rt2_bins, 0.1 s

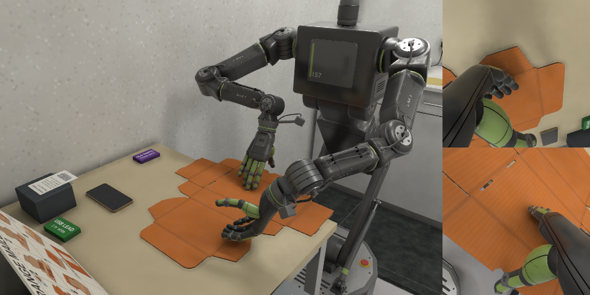R 356 -60 817, -23 -4 -97, 96 17 -24, 96, tips 17 3 126, 22 141 101, 3 152 103, -17 136 107, -39 125 83. L 689 54 879, 44 -88 -16, 7 -14 99, 73, tips 15 -3 124, 21 -91 125, 4 -91 125, -12 -91 122, -28 -93 108. Base. Camera 1176 509 1402, -65 -61 -44, -68 73 -2

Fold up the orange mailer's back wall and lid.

0 128 128 128 128 128 128 0 128 133 129 128 128 128 128 126 130 128 128 128 128 128 128 128 128 128 128 128 128 61 128 128 128 128 128 128 128 128 128 128 128 128 128 128 128 128 128 128
